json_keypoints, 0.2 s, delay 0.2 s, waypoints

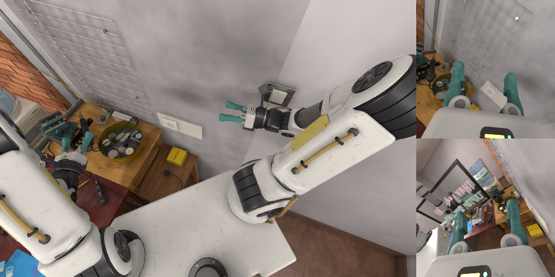R 323 -229 745, 65 75 -7, 68 -62 -39, 72. L 445 235 695, 95 -30 -7, -28 -93 26, 72. Camera 2 -27 1246, 44 -19 -88, -40 -92 0
{"right": {"points": [244.8, -319.5, 753.1, 292.1, -200.4, 762.7, 354.4, -257.7, 726.6]}, "left": {"points": [331.0, 271.0, 703.2, 432.3, 192.0, 706.7, 457.7, 277.2, 682.6]}}

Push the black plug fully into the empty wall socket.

{"left": {"points": [334.0, 267.4, 701.4, 434.4, 187.2, 702.2, 459.7, 271.4, 675.1]}}
